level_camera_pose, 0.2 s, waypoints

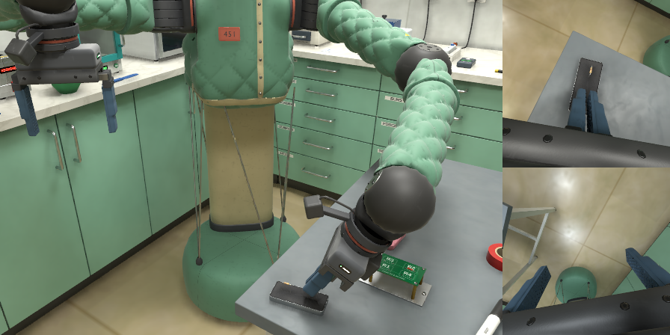R -281 250 641, 0 100 0, -100 0 -10, 110. L 95 477 530, -46 87 20, 39 0 92, 5. Camera 518, 0 45 89, 100 1 0
R430563410500600500400500490110 L524619382454587520539500592005

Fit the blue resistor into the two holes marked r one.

R430562410500600500400500490110 L524615382454587519539500592003
